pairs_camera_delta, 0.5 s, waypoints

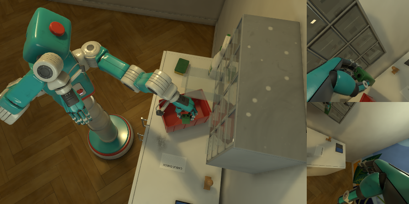R -210 23 655, 1 39 92, 55 77 -33, 63, tips 10 -8 81, 14 69 82, 3 70 83, -8 70 80, -19 69 68. L 107 51 713, 12 64 75, -97 -9 23, 22, tips 10 -15 82, 13 -47 83, 2 -46 83, -8 -40 80, -18 -41 72. Camera 1137, -1 -39 -92

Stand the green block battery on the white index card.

R: position x=-1 y=+0 z=+0 | L: position x=-6 y=+131 z=+142 rotation rx=+6.0 ry=+3.6 rz=+15.8 grip=-15 thumb thumb_x=+2 thumb_y=-17 thumb_z=-6 index index_x=+1 index_y=+11 index_z=-3 middle middle_x=+0 middle_y=+7 middle_z=-2 ring ring_x=+0 ring_y=+0 ring_z=+0
